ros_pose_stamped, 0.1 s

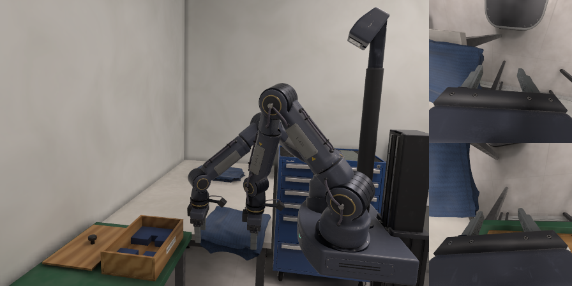R 539 27 74, 0 -17 -99, 0 99 -17, 74. L 336 29 73, 0 -18 -98, 1 98 -18, 74. Base. Camera 290 1136 614, 18 -97 -17, -98 -18 2
right_pose: {position: {x: 0.5395, y: 0.0271, z: 0.0736}, orientation: {x: 0.002, y: 0.996, z: -0.084, w: 0.002}}
right_gripper: {position: 0.0738}
left_pose: {position: {x: 0.3358, y: 0.0290, z: 0.0730}, orientation: {x: -0.005, y: -0.996, z: 0.091, w: 0.002}}
left_gripper: {position: 0.0738}
base: {forward: 0.0000, left: 0.0000, turn_left: 0.000}

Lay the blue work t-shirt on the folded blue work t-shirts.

right_pose: {position: {x: 0.5399, y: 0.0229, z: 0.0674}, orientation: {x: 0.002, y: 0.989, z: -0.149, w: -0.001}}
left_pose: {position: {x: 0.3353, y: 0.0249, z: 0.0665}, orientation: {x: -0.003, y: -0.987, z: 0.158, w: 0.002}}
base: {forward: 0.0000, left: 0.0003, turn_left: 0.000}
